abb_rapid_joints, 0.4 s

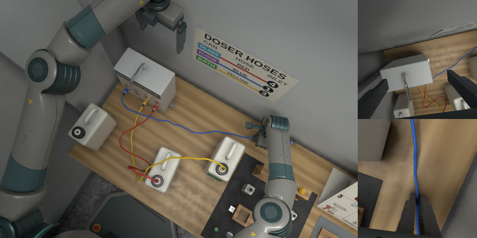R joints 88 16 -122 45 113 -66 99, 788 -230 813, -1 0 -100, 96 27 -1, 9. L joints 111 19 -84 44 -85 113 -153, 753 240 1263, 0 0 -100, 0 -100 0, 128. Torso joints 724. Camera 422 -56 2000, 20 13 -97, 57 -82 0
T_ROB_R: MoveAbsJ [87.6,16.1,-122.3,45.0,113.0,-65.9,98.8], vmax, fine, tool0;
T_ROB_R: g_MoveTo 9.4;
T_ROB_L: MoveAbsJ [111.0,19.4,-84.0,44.2,-85.0,113.0,-153.0], vmax, fine, tool0;
T_ROB_L: g_MoveTo 128.0;
Set_torso [723.5];

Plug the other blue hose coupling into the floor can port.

T_ROB_R: MoveAbsJ [88.4,17.0,-124.6,45.1,114.7,-65.1,97.9], vmax, fine, tool0;
T_ROB_R: g_MoveTo 13.4;
T_ROB_L: MoveAbsJ [111.2,19.2,-84.0,43.8,-85.0,113.1,-153.2], vmax, fine, tool0;
Set_torso [721.5];
